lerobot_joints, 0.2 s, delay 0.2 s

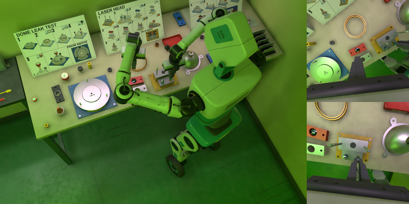R joints 104 1 -107 100 -78 72 -70, 348 57 945, 0 0 -100, -25 -97 0, 8. L joints 107 48 -98 96 -78 93 8, 481 247 1047, 0 0 -100, -63 -77 0, 0. Torso joints 398. Base. Camera -273 755 2506, 31 -29 -91, -60 -80 5
{"right_j1.pos": 104.2, "right_j2.pos": 1.3, "right_j3.pos": -106.7, "right_j4.pos": 100.3, "right_j5.pos": -78.4, "right_j6.pos": 71.8, "right_j7.pos": -70.3, "right_grip.pos": 6, "left_j1.pos": 106.9, "left_j2.pos": 47.5, "left_j3.pos": -98.1, "left_j4.pos": 95.8, "left_j5.pos": -78.2, "left_j6.pos": 93.1, "left_j7.pos": 8.5, "left_grip.pos": 0, "t1.pos": 398.0, "forward.pos": 0.0, "left.pos": 0.0, "turn_left.pos": 0.0}

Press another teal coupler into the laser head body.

{"right_j1.pos": 102.6, "right_j2.pos": 0.9, "right_j3.pos": -108.3, "right_j4.pos": 100.2, "right_j5.pos": -80.4, "right_j6.pos": 70.3, "right_j7.pos": -69.8, "right_grip.pos": 0, "left_j1.pos": 106.9, "left_j2.pos": 47.5, "left_j3.pos": -98.1, "left_j4.pos": 95.8, "left_j5.pos": -78.2, "left_j6.pos": 93.1, "left_j7.pos": 8.4, "left_grip.pos": 0, "t1.pos": 398.0, "forward.pos": 0.1, "left.pos": 0.0, "turn_left.pos": 0.0}
